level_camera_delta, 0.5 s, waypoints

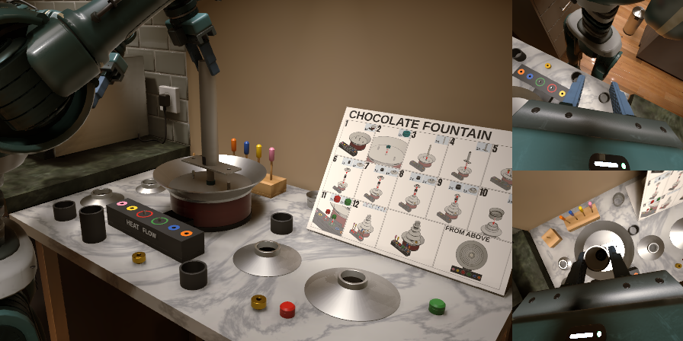R -108 131 1087, 34 90 28, 64 0 -77, 39. L -382 200 1052, -29 71 -65, -91 0 41, 46. Base. Camera 487, 0 32 95, 100 -1 0

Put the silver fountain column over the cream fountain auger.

R500517499499501501461 L500500500500500500500 B500500500
